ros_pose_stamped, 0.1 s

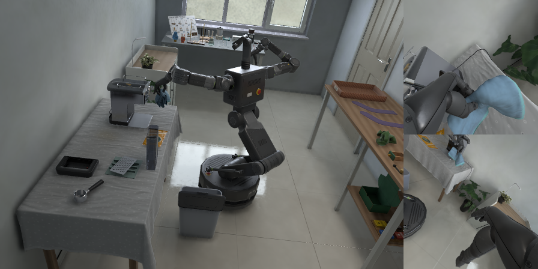R 304 -391 1044, 0 0 -100, 58 82 0, 96, tips 15 -12 123, 21 106 124, 4 106 125, -13 107 122, -28 104 102. L 444 442 905, 0 0 -100, -70 -71 0, 4, tips 14 -30 125, 22 -50 125, 3 -50 127, -12 -48 122, -27 -88 110. Base. Camera -1279 1688 1887, 60 -60 -53, -66 -74 10
right_pose: {position: {x: 0.3038, y: -0.3907, z: 1.0443}, orientation: {x: 0.302, y: 0.953, z: -0.001, w: 0.001}}
right_gripper: {position: 0.0960}
right_thumb: {thumb_x: 0.0150, thumb_y: -0.0121, thumb_z: 0.1231}
right_index: {index_x: 0.0211, index_y: 0.1057, index_z: 0.1242}
right_middle: {middle_x: 0.0040, middle_y: 0.1064, middle_z: 0.1253}
right_ring: {ring_x: -0.0125, ring_y: 0.1067, ring_z: 0.1216}
right_little: {little_x: -0.0281, little_y: 0.1044, little_z: 0.1022}
left_pose: {position: {x: 0.4439, y: 0.4417, z: 0.9053}, orientation: {x: 0.926, y: -0.378, z: -0.001, w: 0.000}}
left_gripper: {position: 0.0045}
left_thumb: {thumb_x: 0.0140, thumb_y: -0.0303, thumb_z: 0.1248}
left_index: {index_x: 0.0217, index_y: -0.0497, index_z: 0.1255}
left_middle: {middle_x: 0.0032, middle_y: -0.0499, middle_z: 0.1266}
left_ring: {ring_x: -0.0124, ring_y: -0.0476, ring_z: 0.1216}
left_little: {little_x: -0.0275, little_y: -0.0879, little_z: 0.1096}
base: {forward: 0.0000, left: 0.0000, turn_left: 0.000}

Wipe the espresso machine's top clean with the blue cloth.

right_pose: {position: {x: 0.3037, y: -0.3908, z: 1.0441}, orientation: {x: 0.302, y: 0.953, z: 0.000, w: 0.002}}
right_thumb: {thumb_x: 0.0149, thumb_y: -0.0120, thumb_z: 0.1231}
right_index: {index_x: 0.0211, index_y: 0.1056, index_z: 0.1243}
left_pose: {position: {x: 0.4447, y: 0.4418, z: 0.9512}, orientation: {x: 0.926, y: -0.378, z: -0.002, w: 0.000}}
left_gripper: {position: 0.0003}
left_thumb: {thumb_x: 0.0214, thumb_y: -0.0779, thumb_z: 0.0989}
left_index: {index_x: 0.0175, index_y: -0.0232, index_z: 0.1106}
left_middle: {middle_x: 0.0057, middle_y: -0.0337, middle_z: 0.1175}
left_ring: {ring_x: -0.0122, ring_y: -0.0478, ring_z: 0.1212}
left_little: {little_x: -0.0277, little_y: -0.0874, little_z: 0.1101}
base: {forward: -0.0001, left: 0.0001, turn_left: 0.000}
